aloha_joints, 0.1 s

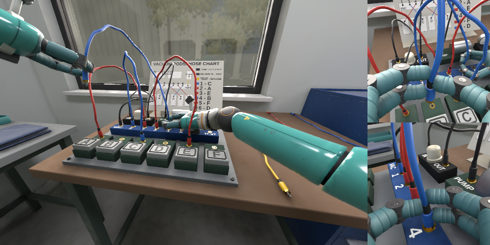R joints 50 14 -27 63 -91 33 -148, 636 66 69, 50 83 -24, 85 -53 -6, 1, tips 0 -12 129, 12 3 129, -12 9 129. L joints 31 59 -5 127 -128 63 -68, 528 236 251, 80 -37 -47, -43 -90 -3, 2, tips 0 12 130, 12 -5 132, -12 -9 130. Torso joints 480. Base. Head 0 23. Camera 200 0 251, 92 0 -39, 0 -100 0
[0.549, 1.026, -0.091, 2.212, -2.241, 1.103, -1.190, 0.02, 0.000, 0.012, 0.130, 0.012, -0.005, 0.132, -0.012, -0.009, 0.130, 0.866, 0.243, -0.465, 1.100, -1.590, 0.579, -2.586, 0.01, 0.000, -0.012, 0.129, 0.012, 0.003, 0.129, -0.012, 0.009, 0.129, 0.480, 0.000, 0.000, 0.000, 0.000, 0.403]

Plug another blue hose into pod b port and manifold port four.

[0.555, 1.027, -0.089, 2.211, -2.239, 1.104, -1.190, 0.00, 0.000, 0.002, 0.123, 0.012, 0.005, 0.125, -0.012, 0.000, 0.125, 0.862, 0.237, -0.457, 1.084, -1.577, 0.582, -2.615, 0.00, 0.000, 0.001, 0.120, 0.012, -0.007, 0.123, -0.012, -0.001, 0.124, 0.479, 0.000, 0.000, 0.000, 0.000, 0.402]
